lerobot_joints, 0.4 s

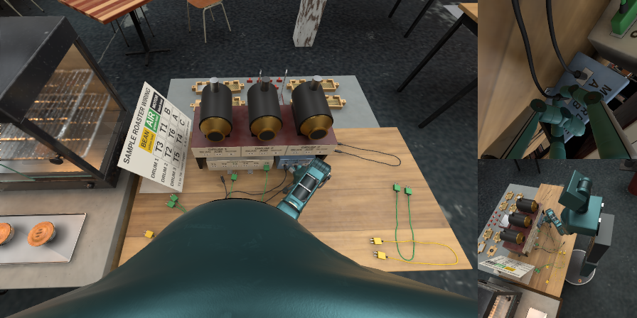R joints 43 20 69 1 -87 -42, 481 -284 42, 67 -2 -74, 74 -1 67, 21, tips 0 29 104, 12 7 153, -12 7 153. Torso joints 834. Base. Head -3 60. Camera 96 -3 852, 50 -2 -87, -5 -100 0
{"j1.pos": 43.2, "j2.pos": 20.1, "j3.pos": 68.9, "j4.pos": 1.1, "j5.pos": -87.4, "j6.pos": -42.2, "grip.pos": 14, "thumb_x.pos": 0.0, "thumb_y.pos": 28.9, "thumb_z.pos": 104.4, "index_x.pos": 12.1, "index_y.pos": 7.0, "index_z.pos": 153.3, "middle_x.pos": -11.6, "middle_y.pos": 6.7, "middle_z.pos": 153.4, "t1.pos": 834.5, "forward.pos": 0.0, "left.pos": 0.0, "turn_left.pos": 0.0, "pan.pos": -2.8, "tilt.pos": 60.3}

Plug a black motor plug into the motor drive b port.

{"j1.pos": 42.2, "j2.pos": 21.8, "j3.pos": 66.2, "j4.pos": 1.0, "j5.pos": -86.4, "j6.pos": -41.2, "grip.pos": 4, "thumb_x.pos": 0.0, "thumb_y.pos": 28.8, "thumb_z.pos": 104.4, "index_x.pos": -3.8, "index_y.pos": -3.0, "index_z.pos": 143.4, "middle_x.pos": 3.2, "middle_y.pos": -2.2, "middle_z.pos": 144.7, "t1.pos": 834.5, "forward.pos": -0.1, "left.pos": 0.0, "turn_left.pos": 0.0, "pan.pos": -2.8, "tilt.pos": 60.3}
